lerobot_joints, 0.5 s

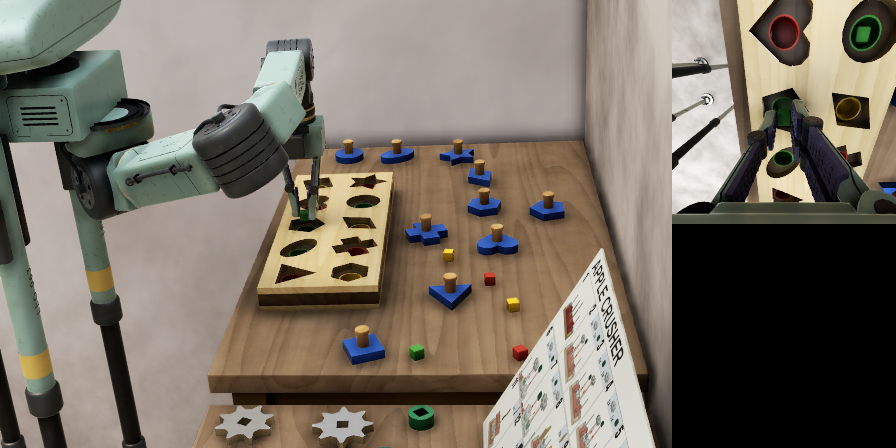R joints 45 108 -70 138 -63 90 3, 482 143 74, 0 0 -100, 100 6 0, 16. Torso joints 590. Base. Camera 830 -1421 751, -17 90 -41, 99 15 -8
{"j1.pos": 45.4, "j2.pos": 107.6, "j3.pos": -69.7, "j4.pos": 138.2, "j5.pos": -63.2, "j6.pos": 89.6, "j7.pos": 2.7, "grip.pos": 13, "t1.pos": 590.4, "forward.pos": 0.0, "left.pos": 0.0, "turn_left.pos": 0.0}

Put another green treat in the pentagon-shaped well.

{"j1.pos": 45.1, "j2.pos": 106.9, "j3.pos": -72.4, "j4.pos": 139.7, "j5.pos": -65.8, "j6.pos": 88.0, "j7.pos": 3.5, "grip.pos": 10, "t1.pos": 590.4, "forward.pos": -0.2, "left.pos": -0.1, "turn_left.pos": 0.0}
